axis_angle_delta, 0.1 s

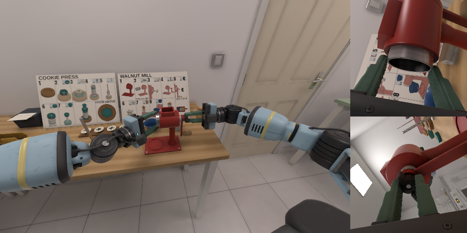R 582 -223 149, 20 98 0, -26 6 -96, 19. L 609 -83 150, 56 -82 -8, -12 2 -99, 58. Base. Camera 203 -29 434, 78 -28 -55, -34 -94 0

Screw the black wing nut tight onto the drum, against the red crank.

right position: 0.0 -0.1 -0.2; rotation: 0.19 0.98 0.01 25.8; gripper: 0.0
left position: -0.1 -0.3 0.0; rotation: -0.55 0.01 -0.84 0.4; gripper: 4.8
base: 0.0 0.0 0.0
